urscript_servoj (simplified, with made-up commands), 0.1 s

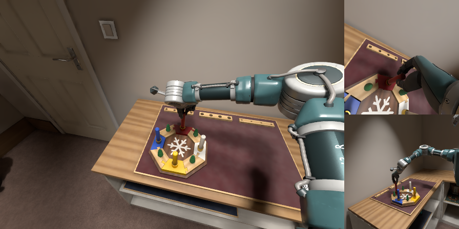R joints 103 21 -112 96 62 -80 105, 604 -25 155, 1 -3 -100, 91 -42 2, 12, tips 15 34 124, 23 59 125, 6 61 125, -11 43 56, -22 41 51. Torso joints 643. Base. Camera 136 2 608, 72 4 -70, 5 -100 0
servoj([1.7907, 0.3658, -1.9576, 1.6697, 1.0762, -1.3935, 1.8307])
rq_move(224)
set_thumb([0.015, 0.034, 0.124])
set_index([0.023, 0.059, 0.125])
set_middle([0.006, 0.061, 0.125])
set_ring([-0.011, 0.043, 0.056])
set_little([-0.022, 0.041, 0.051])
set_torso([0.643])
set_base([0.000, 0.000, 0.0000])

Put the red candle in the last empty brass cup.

servoj([1.7818, 0.3622, -1.9598, 1.6671, 1.0682, -1.3908, 1.8366])
rq_move(255)
set_thumb([0.016, 0.050, 0.118])
set_index([0.022, 0.051, 0.123])
set_middle([0.006, 0.052, 0.121])
set_little([-0.021, 0.041, 0.051])
set_base([0.000, 0.000, 0.0001])
